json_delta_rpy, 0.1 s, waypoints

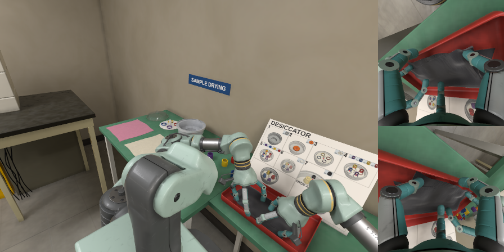R 468 -5 40, 1 45 -89, -1 89 45, 78, tips 0 -46 147, 41 24 146, -41 24 146. L 476 91 40, 0 -36 -93, 1 93 -36, 98, tips 0 56 147, 50 -29 147, -50 -29 146. Base. Camera -50 -138 616, 60 67 -44, 76 -65 3

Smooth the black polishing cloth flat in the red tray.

{"right": {"position": {"x": -0.1, "y": -5.4, "z": -4.2}, "rotation": {"roll": 0.3, "pitch": 0.2, "yaw": 0.0}, "grip": 0.58, "thumb": {"thumb_x": 0.0, "thumb_y": -4.4, "thumb_z": 0.6}, "index": {"index_x": 0.4, "index_y": 0.1, "index_z": 0.0}, "middle": {"middle_x": -0.3, "middle_y": 0.1, "middle_z": 0.0}}, "left": {"position": {"x": 0.0, "y": 3.1, "z": -2.2}, "rotation": {"roll": 0.3, "pitch": -0.2, "yaw": 0.0}, "grip": 0.71, "thumb": {"thumb_x": 0.0, "thumb_y": 1.7, "thumb_z": 0.2}, "index": {"index_x": 0.2, "index_y": -0.4, "index_z": -0.1}, "middle": {"middle_x": -0.3, "middle_y": -0.3, "middle_z": 0.0}}, "base": {"forward": -0.2, "left": 0.5, "turn_left": 0.0}}
